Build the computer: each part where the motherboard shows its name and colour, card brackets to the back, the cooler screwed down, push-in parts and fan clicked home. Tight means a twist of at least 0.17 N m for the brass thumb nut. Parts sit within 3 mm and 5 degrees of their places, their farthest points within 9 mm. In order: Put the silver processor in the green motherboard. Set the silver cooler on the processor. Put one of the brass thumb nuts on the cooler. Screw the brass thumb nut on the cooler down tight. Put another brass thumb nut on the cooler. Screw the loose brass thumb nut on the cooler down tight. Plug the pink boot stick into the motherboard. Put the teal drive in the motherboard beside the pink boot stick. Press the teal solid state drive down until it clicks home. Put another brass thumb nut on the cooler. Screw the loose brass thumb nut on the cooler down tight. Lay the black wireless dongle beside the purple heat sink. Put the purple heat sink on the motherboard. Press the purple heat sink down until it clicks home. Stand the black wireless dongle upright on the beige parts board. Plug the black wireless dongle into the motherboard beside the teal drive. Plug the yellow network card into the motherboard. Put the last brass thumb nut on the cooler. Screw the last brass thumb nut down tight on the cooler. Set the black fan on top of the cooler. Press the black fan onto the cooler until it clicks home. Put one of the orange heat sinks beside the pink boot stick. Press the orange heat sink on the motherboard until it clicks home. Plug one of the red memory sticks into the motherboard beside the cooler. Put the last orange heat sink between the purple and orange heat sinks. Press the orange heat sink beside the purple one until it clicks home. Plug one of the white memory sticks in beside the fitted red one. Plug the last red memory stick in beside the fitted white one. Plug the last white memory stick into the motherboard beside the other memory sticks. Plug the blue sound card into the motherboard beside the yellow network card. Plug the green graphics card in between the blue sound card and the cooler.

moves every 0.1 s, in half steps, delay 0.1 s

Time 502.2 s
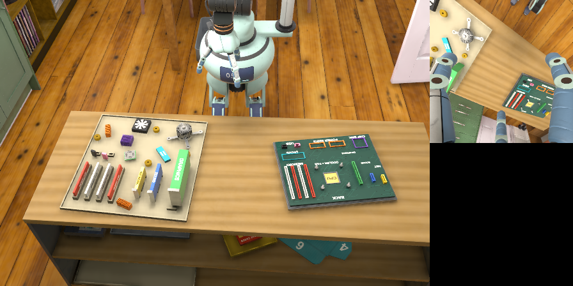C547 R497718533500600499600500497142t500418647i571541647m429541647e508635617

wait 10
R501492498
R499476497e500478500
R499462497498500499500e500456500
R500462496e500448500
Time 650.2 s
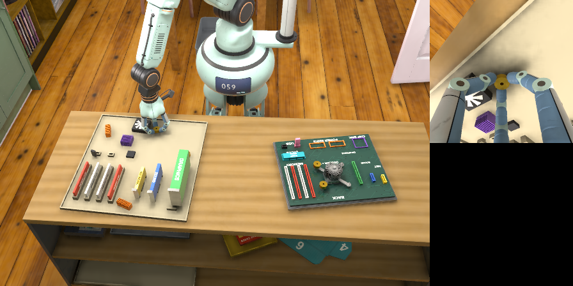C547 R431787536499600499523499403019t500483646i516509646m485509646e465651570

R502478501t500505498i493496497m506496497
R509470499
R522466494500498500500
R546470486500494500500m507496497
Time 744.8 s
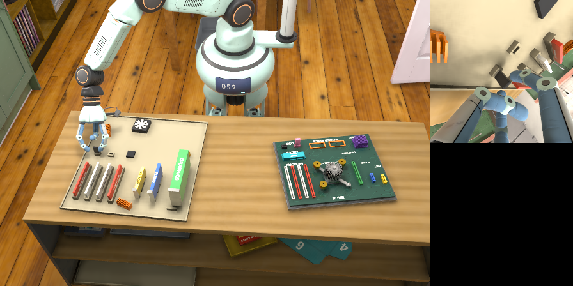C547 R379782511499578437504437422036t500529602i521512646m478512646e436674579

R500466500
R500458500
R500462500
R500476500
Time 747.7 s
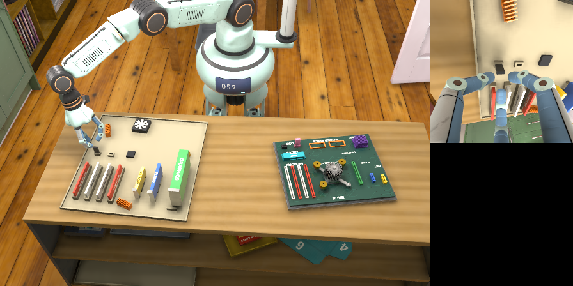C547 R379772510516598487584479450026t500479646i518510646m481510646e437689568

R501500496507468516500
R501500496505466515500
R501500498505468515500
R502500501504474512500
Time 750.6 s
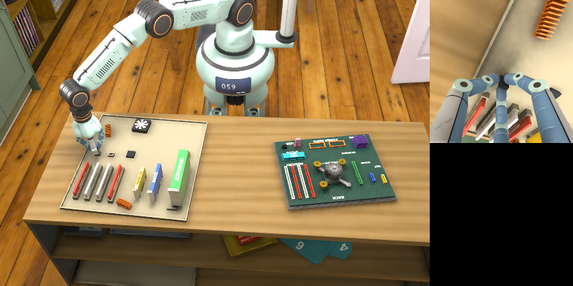C547 R379781509500600499599500486010t500487646i511507647m488507646e442688563

Rt500504500i498499500m502499500
Rt500501500i498499499
Rt500509495i486492491m513492492
Rt500518489i475486481m525486482
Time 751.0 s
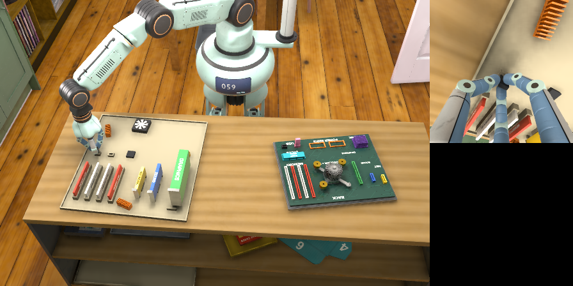C547 R379781509500600499599500486008t500489647i511506647m489506647e442688563

R500500500t500524483i469482473m531482473
R500490500m530484475
R503478499t500522485i470484475
R515464500t500521486
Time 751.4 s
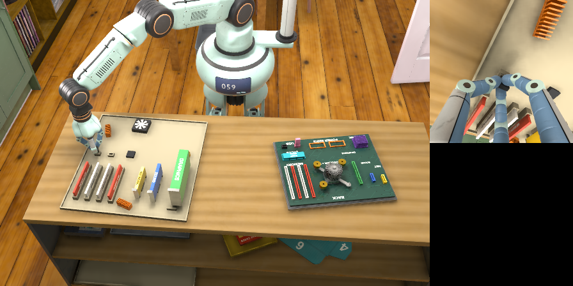C547 R379780509499600499599500486003t500492645i509504645m491505645e442687563

R532454500
R562456501500498500500
R588468500500496500500
R603478500500496500500
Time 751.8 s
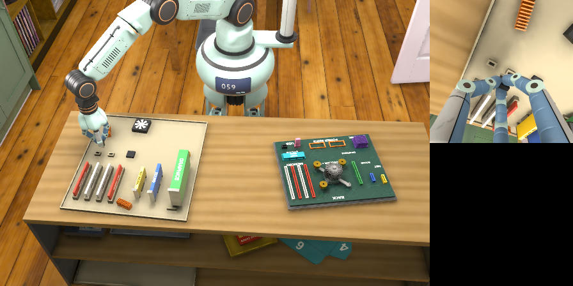C547 R389771509499600498599501487003t500492645i509504645m491505645e447676564

R610488500501496498500
R609494502501496498500
R610496500501496498500
R610496500501494498500
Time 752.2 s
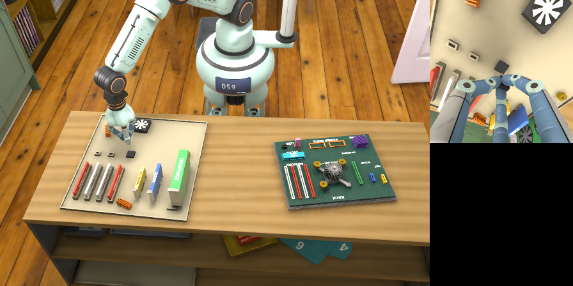C547 R413769509499600498600501490003t500492645i509504645m491505645e460660565

R610496500
R610496500500496500500
R610496500500494500500
R610496500
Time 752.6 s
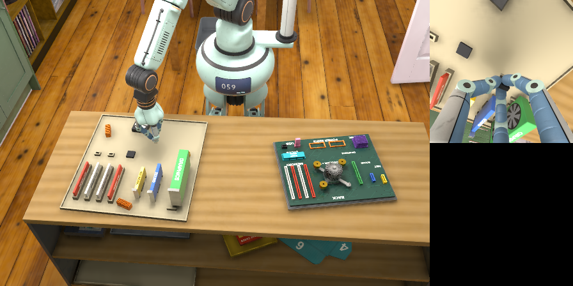C547 R437768509499600498600501494003t500492645i509504645m491505645e473651565

R610496500503496499500i470485475m530485475
R608496500503496499500
R611496501501494498500
R611496501
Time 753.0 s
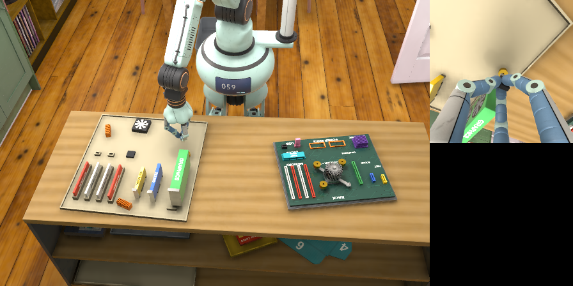C547 R461768509499600499600501497003t500492645i509504645m491505645e485645566

R610496500501496498500
R607496501501494498500
R610496500
R610496500500496500500
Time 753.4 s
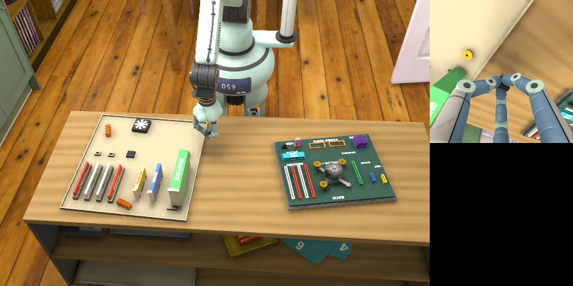C547 R485767508499600499600501501003t500492645i509504645m491505645e496641568

R608496500500496500500
R610496498501494498500
R610498500
R610498500501496498500
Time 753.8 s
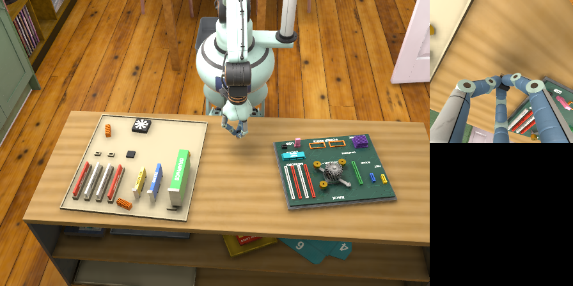C547 R510766508499600499600501504003t500492645i509504645m491505645e507640568

R608498500501494498500
R608500500
R603504500498496499500t500520487i469486475
R590512501
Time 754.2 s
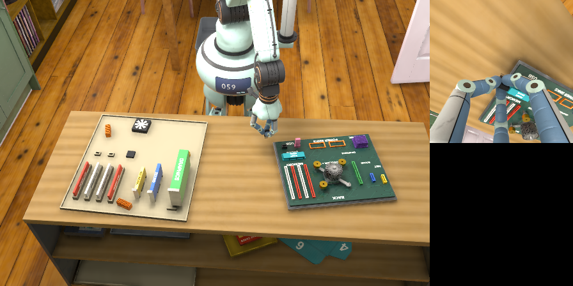C547 R534766508499600499600501507003t500492645i509504645m491505645e518641568

R571520500501498498500
R543524500
R520522499
R504512500m531486475
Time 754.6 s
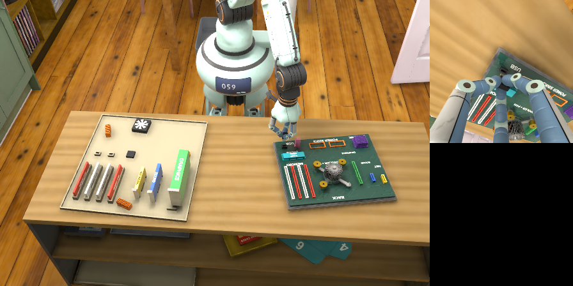C547 R547770508499600499600501509003t500492645i509505646m491505645e526644565

R500504500
hold
R500500500
hold
R498506499497502497500
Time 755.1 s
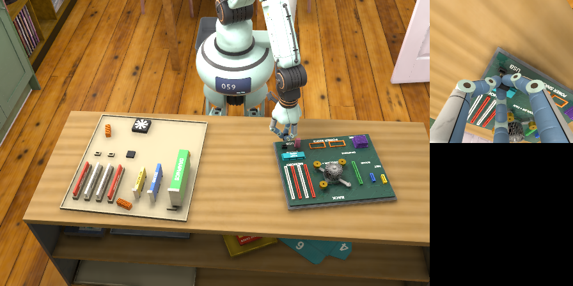C547 R547771508500600499600500509003t500492645i509505646m491505645e526645564

R498514499496504494500
R498518499498504495500
R500518500
R500514500498502499500
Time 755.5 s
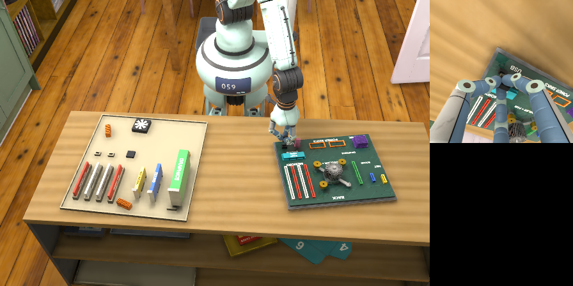C547 R547774508503600497600497506003t500492645i509505646m491505645e526646563

R500512500
R500512500
R500512500
hold
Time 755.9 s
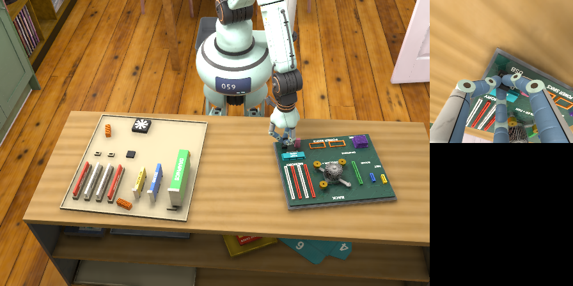C547 R547776508503600496600497506003t500492644i509505645m491505645e526647562

hold
R500506500
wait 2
R500514500t500519488i468486475m532486474
R500522500
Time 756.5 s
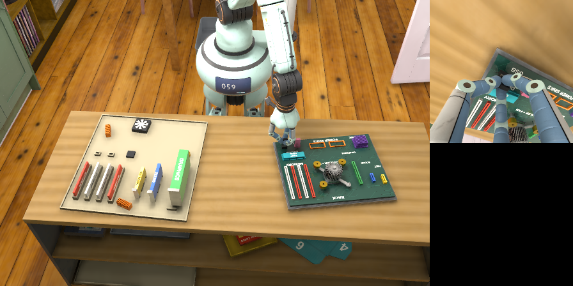C547 R547777508503600496600497506003t500492644i509505645m491505645e526647562

R499528502
R501534503t500521486i471483475m529484476
R502526501
hold
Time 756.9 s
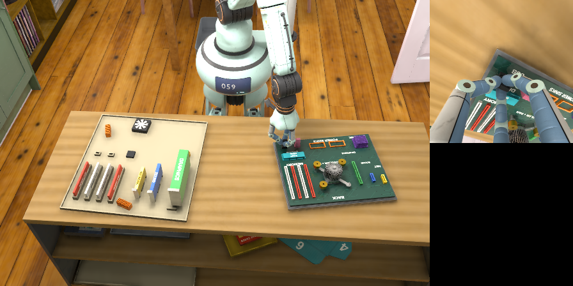C547 R547779508504600496600497506002t500492644i509504645m491505645e526648561

R502518501
R501510503
R502504501
R502498501
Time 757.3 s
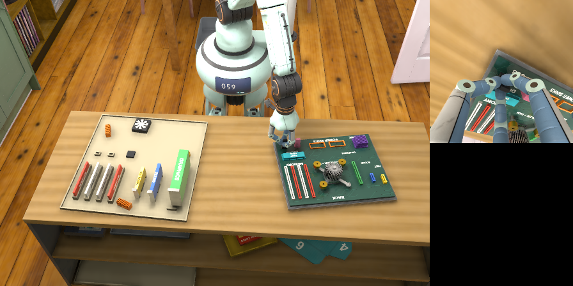C547 R547779508504600496600497506001t500493644i509502644m491503644e526649561

hold
hold
R502496501t500516491i477489484m523488484
R502494501t500505497i491496495m508496495
R502488501t500499500i501500500m499500500
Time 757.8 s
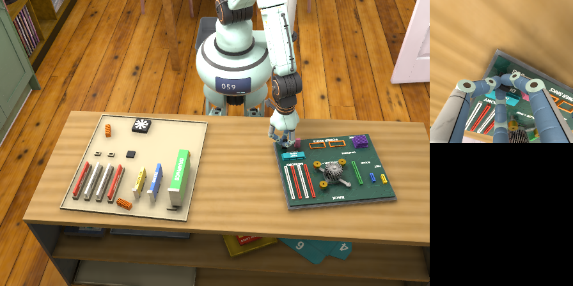C547 R547779508503600496600497506002t500493644i509502645m491504645e526648561

R501478503t500497500i502501500m498502500
R497456501t500496499i504503499m497503499
R492440499t500487501i510509500m490508500
R475436492
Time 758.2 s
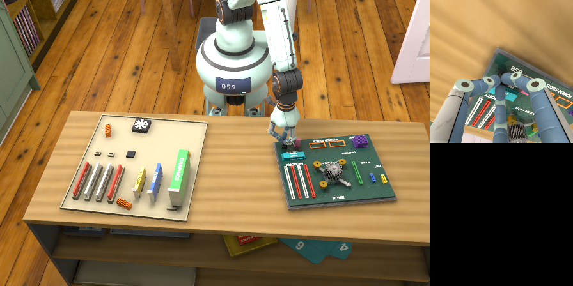C547 R547774508503600496600497506007t500489644i511503645m488505645e525646564

R456438485502502501500t500490502i507507502m493505502
R432450477502504501500
R414468472502504501500m499501501
R405484469502504501500
